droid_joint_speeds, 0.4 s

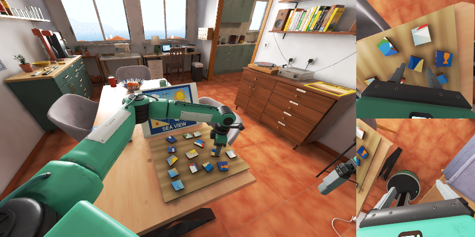R joints 102 65 -79 128 -73 104 -115, 425 -287 252, 0 0 -100, 0 -100 0, 110. L joints 89 19 -98 83 90 -82 -10, 636 41 55, 0 1 -100, -96 -28 0, 57. Torso joints 528. Base. Camera 135 34 575, 74 34 -58, 41 -91 0

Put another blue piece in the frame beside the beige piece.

[0.00, 0.00, 0.00, 0.00, 0.00, 0.00, 0.00, 0.00, -0.01, -0.04, 0.01, -0.04, 0.00, -0.01, -0.02, 0.49, 0.000, 0.000, 0.000, 0.000]
